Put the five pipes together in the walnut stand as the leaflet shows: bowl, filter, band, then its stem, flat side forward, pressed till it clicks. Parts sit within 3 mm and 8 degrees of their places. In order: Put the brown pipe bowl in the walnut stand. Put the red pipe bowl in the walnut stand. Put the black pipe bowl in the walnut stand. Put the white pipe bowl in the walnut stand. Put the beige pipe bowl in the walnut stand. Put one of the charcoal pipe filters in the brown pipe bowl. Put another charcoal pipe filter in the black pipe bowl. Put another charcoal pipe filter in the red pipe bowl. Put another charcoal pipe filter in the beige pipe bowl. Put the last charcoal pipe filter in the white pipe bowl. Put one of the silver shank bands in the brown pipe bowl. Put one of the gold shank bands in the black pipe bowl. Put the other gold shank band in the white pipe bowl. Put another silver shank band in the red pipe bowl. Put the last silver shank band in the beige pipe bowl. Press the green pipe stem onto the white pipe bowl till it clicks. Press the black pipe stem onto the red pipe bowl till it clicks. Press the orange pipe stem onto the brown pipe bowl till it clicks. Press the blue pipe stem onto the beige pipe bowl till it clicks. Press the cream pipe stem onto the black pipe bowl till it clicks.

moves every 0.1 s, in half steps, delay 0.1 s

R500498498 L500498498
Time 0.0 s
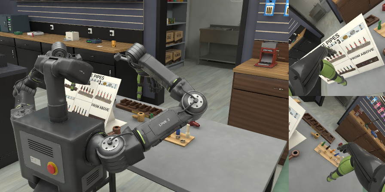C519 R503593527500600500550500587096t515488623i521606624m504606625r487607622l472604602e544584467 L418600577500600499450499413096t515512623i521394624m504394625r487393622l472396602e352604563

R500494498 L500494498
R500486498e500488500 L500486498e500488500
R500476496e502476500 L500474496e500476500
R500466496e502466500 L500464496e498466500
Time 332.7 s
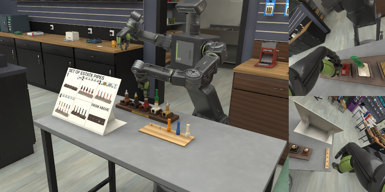C519 R466570687500600500417500444006t515532624i515562625m507544574r490540566l479539559e482554769 L504627622503600503478504403010t515467624i524442625m506440625r490457556l478458551e562589571

L502492500
hold
Lt502482494
hold
Lt501483494i499510496
Lm501508496
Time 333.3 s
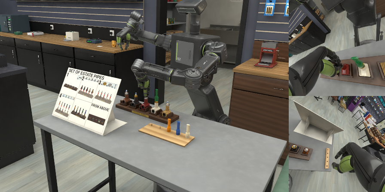C519 R466570687500600500417500444006t515532624i515562625m507544574r490540566l479539559e482554769 L504626622503600503478504403011t515467624i523442625m505440625r490457556l478458551e562588571

Lt501484494
L504502500
L504506500t501488496i498507497m500506497
Lt500496499i499502499m500502499
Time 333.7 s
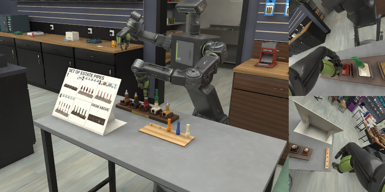C519 R466570687500600500417500444006t515532624i515562625m507544574r490540566l479539559e482554769 L504627622503600503478504403011t515467624i524442625m507440625r490457556l478458551e562588571

Lt500501500i500499500m500499500
Lt500503500i500497500m500497500
Lt500505500i500495500m500495500
Lt500506500i500492500m500493500r500502504l500501504
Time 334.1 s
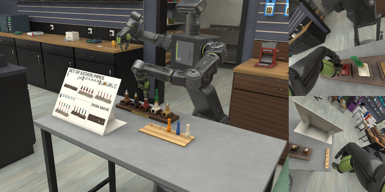C519 R466570687500600500417500444006t515532624i515562625m507544574r490540566l479539559e482554769 L504627622503600503478504403015t515469624i524440625m507438625r490457556l478458551e562589571

Lt500504500l500501503
Lm500498500r500502507l501502506
Lt500499500l500500503
Lt500499500r500500503l500500503
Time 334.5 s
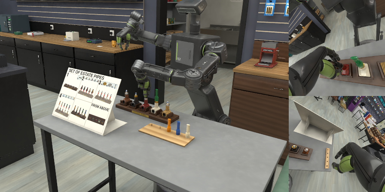C519 R466570687500600500417500444006t515532624i515562625m507544574r490540566l479539559e482554769 L504627622503600503478504403027t515474624i524433625m507432625r490459561l478460556e562589571

Lr500500502l500500502
Lr500500502
Lr500500502
L504494500t500504500i500497500m500497500r500500502l501500501
L504472498
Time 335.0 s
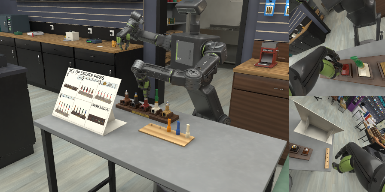C519 R466570687500600500417500444006t515532624i515562625m507544574r490540566l479539559e482554769 L504627622503600503478504403026t515473624i524432625m507433625r490459565l478460558e562589571

L502444498r500501501
L502428498l500501501e490464496
L504424498e490460496
L506424496e492462496
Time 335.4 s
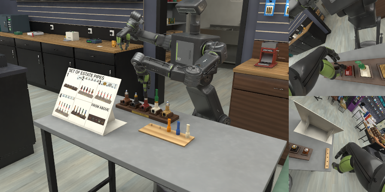C519 R466570687500600500417500444006t515532624i515562625m507544574r490540566l479539559e482554769 L504615622503600503478504403032t515477624i524430625m507430625r490460566l479461559e561584570

L506424492e494462496
L508424484e500464494
L514426474500498500500e502462492
L525448450500496500500e526476478
